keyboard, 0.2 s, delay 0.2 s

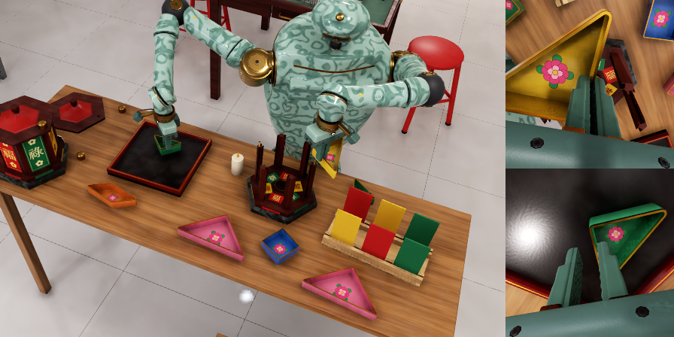R -220 1266 1277, 1 100 0, -41 0 91, 18. L 252 1062 1048, 0 100 1, -86 0 -51, 3. Base. Camera 1335, 4 73 68, 100 -5 0

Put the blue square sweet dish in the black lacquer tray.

R> d17 r2 s44 e7 z12 L> x3
